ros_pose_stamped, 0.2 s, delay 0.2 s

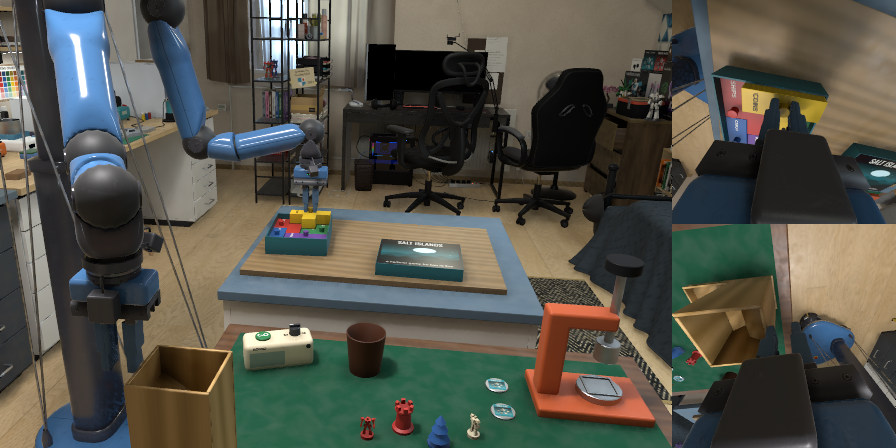R 364 -703 180, -4 2 -100, -100 -7 3, 22. L 469 258 95, 0 -1 -100, 100 4 0, 16. Base. Camera 702 -1304 592, -9 94 -33, 99 11 2
right_pose: {position: {x: 0.3642, y: -0.7029, z: 0.1797}, orientation: {x: 0.731, y: -0.682, z: -0.019, w: 0.006}}
right_gripper: {position: 0.0217}
left_pose: {position: {x: 0.4693, y: 0.2578, z: 0.0947}, orientation: {x: 0.692, y: 0.722, z: -0.004, w: 0.001}}
left_gripper: {position: 0.0156}
base: {forward: 0.0000, left: 0.0000, turn_left: 0.000}

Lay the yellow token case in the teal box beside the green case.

right_pose: {position: {x: 0.3690, y: -0.7047, z: 0.1765}, orientation: {x: 0.732, y: -0.681, z: -0.016, w: 0.005}}
right_gripper: {position: 0.0236}
left_pose: {position: {x: 0.4707, y: 0.2562, z: 0.0836}, orientation: {x: 0.692, y: 0.722, z: -0.004, w: 0.000}}
left_gripper: {position: 0.0004}
